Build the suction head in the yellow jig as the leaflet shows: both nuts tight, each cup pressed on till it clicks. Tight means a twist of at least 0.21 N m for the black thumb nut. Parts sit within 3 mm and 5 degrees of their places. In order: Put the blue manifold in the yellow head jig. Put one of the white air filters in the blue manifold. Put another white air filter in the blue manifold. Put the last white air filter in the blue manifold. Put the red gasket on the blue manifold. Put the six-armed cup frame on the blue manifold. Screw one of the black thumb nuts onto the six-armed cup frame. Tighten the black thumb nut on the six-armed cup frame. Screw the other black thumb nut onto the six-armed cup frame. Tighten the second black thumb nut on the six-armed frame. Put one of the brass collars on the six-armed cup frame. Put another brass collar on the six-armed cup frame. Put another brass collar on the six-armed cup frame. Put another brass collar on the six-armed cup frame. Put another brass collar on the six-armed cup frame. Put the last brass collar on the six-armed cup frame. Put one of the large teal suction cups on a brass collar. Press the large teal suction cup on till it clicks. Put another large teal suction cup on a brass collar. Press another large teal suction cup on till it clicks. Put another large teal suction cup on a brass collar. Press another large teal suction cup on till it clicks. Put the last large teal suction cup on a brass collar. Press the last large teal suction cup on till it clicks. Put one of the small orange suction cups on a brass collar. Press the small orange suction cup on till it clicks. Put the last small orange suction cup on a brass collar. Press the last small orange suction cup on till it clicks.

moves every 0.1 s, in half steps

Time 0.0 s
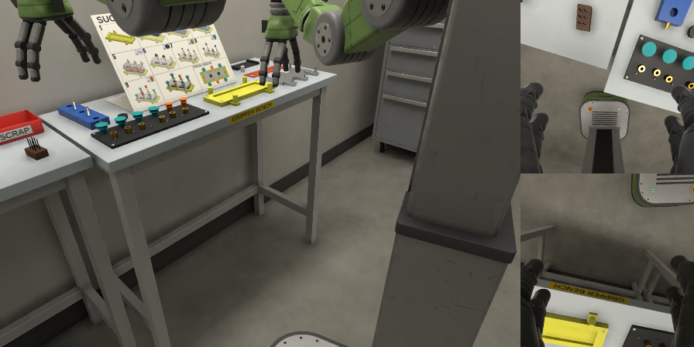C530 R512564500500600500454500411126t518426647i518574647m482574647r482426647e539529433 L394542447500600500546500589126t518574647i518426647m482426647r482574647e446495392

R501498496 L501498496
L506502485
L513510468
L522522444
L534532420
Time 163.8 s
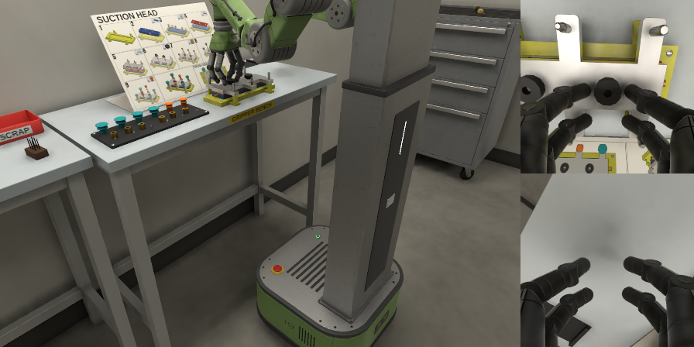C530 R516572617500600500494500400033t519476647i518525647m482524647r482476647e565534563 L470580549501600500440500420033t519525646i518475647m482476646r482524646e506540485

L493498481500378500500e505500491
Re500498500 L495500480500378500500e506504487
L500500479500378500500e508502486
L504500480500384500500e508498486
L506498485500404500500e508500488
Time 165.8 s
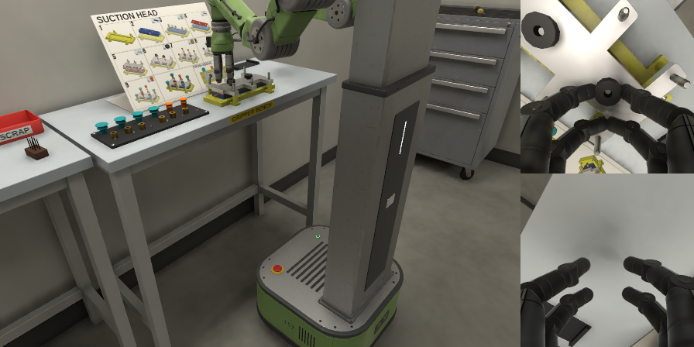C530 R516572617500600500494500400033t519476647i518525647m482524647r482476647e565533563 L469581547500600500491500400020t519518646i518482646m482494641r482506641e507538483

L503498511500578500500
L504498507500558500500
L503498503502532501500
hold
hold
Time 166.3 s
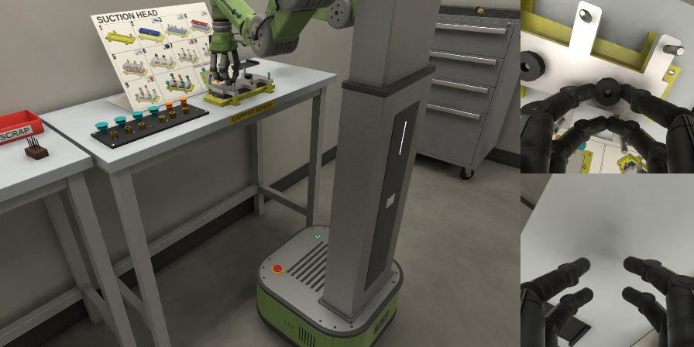C530 R516572617500600500494500400033t519476647i518525647m482524647r482476647e565533563 L470581549500600500457500410020t519518646i518482646m482494642r482506642e507536483

L502498501500510500500t499479491i500530486m500515492r500485492
L501498502500522500500t499469483i500542473m500528481r500472481
L503498505500534500500t499467481i500546470m500531478r500469478
L505498506500544500500t500466480i500547469m500532477r500468477e499486504
L505498506500548500500t500466480
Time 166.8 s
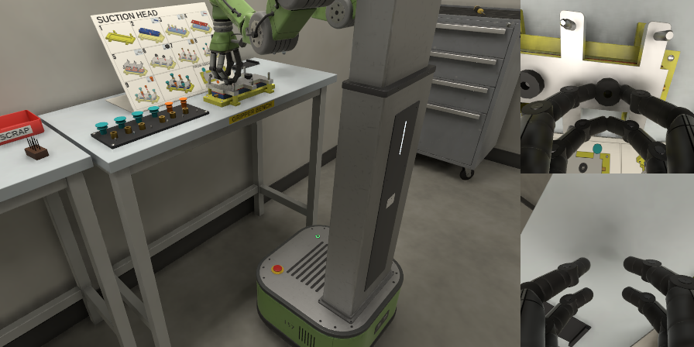C530 R516572617500600500494500400033t519476647i518525647m482524647r482476647e565533563 L470581550500600500434500425019t518517646i518483646m482495641r482505641e507534484

L507498506500548500500
L507498504500548500500
L507496504500550500500
L507498504500550500500
L508498502500548500500
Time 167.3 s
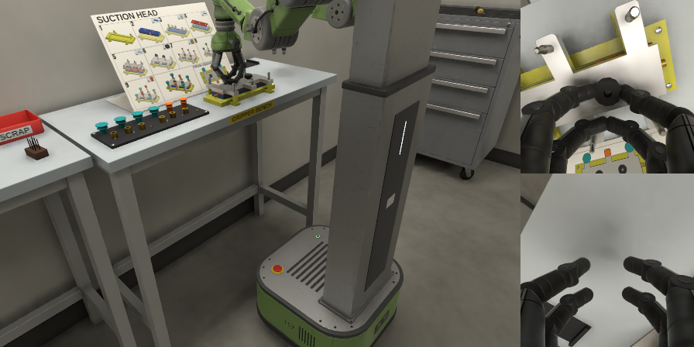C530 R516572617500600500494500400033t519476647i518525647m482524647r482476647e566533563 L472581551500600500408500461019t518517646i518483646m482495641r482505641e507532484

L510496503500548500500
L510498503500548500500
L508498500500548500500
L508496500500548500500
L509498498500548500500
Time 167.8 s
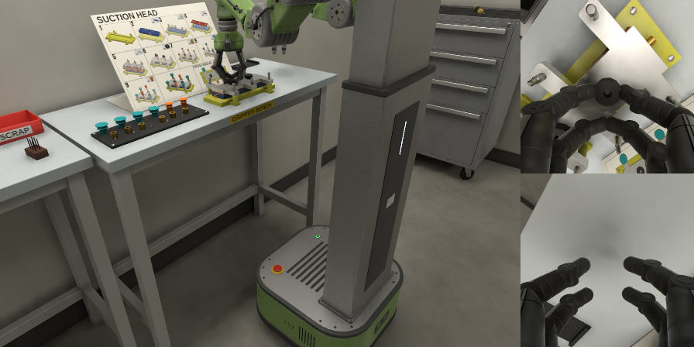C530 R516572617500600500494500400033t519476647i518525647m482524647r482476647e566533563 L474581551500600499400500504019t518517646i518483646m482495641r482505641e507530483

L509496498502548501500
L509498498500548500500
L509498498500548500500
L509496496500548500500e501498496
L509496496500548500500e501506496
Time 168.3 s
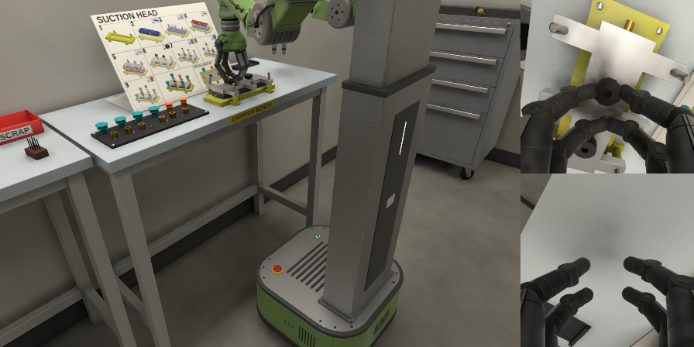C530 R516572617500600500494500400033t519476647i518525647m482524647r482476647e566533563 L476581551500600500411500546019t519517646i518483646m482495641r482505641e508529482

L507498496500548500500e501504496
L508498494500550500500
L508496494500550500500
Re500498500 L508496494500548500500e502504494
L507498492500548500500e504504495
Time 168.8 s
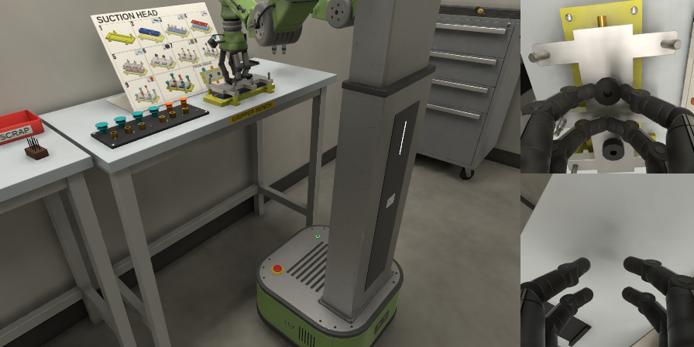C530 R516572617500600500494500400033t519476647i518525647m482524647r482476647e566533563 L477581550501600500439501579019t519517646i518482646m482495641r482505641e509529481

L507498492500548500500e504498493
L506498493499536502500e502496494
L504498495499524502500e501502496
L503498497500518500500
Re500498500 L503496497500518500500e501506498
